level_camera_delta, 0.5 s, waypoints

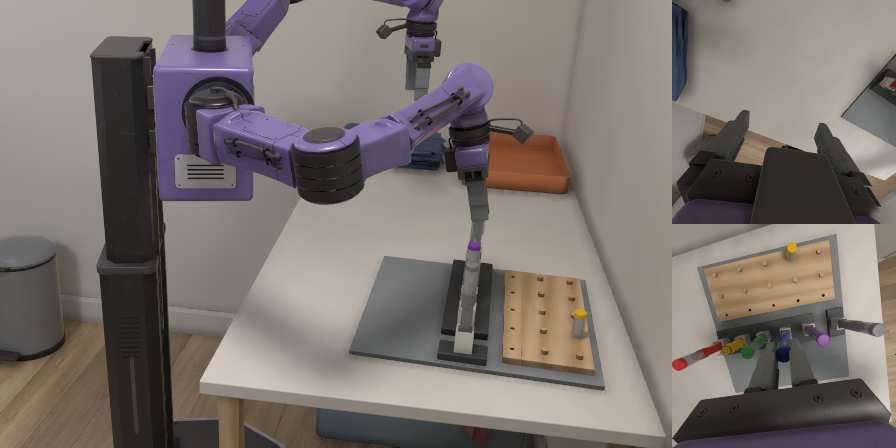R 266 492 1276, 21 98 -5, -21 0 -98, 20. L 198 404 1794, 0 100 0, 11 0 -99, 94. Base. Camera 1506, 1 38 92, 100 -4 0

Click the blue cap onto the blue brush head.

R498505503500500501480 L500500500 B500500500
